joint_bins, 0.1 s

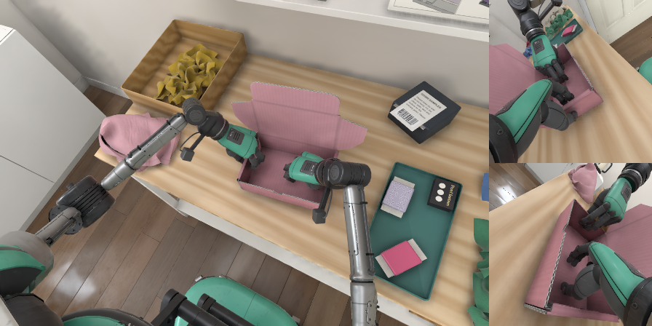R joints 45 23 -35 77 68 -73 -65, 557 -79 18, 15 2 -99, 6 100 3, 43, tips 13 18 123, 23 77 125, 6 76 125, -10 41 64, -21 40 59. L joints 50 25 -39 80 72 -79 -53, 537 80 50, 1 0 -100, -12 99 0, 9, tips 14 -36 123, 24 -60 124, 3 -60 124, -10 -43 57, -23 -42 52. Torso joints 232. Base. Camera 273 -211 776, 31 36 -88, 46 -87 -19

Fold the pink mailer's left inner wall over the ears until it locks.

128 128 128 128 128 128 128 110 128 130 128 128 128 128 128 128 128 128 128 128 128 128 127 134 124 121 125 119 122 135 16 128 128 128 128 129 128 128 129 128 128 128 128 128 128 128 128 128 128 128
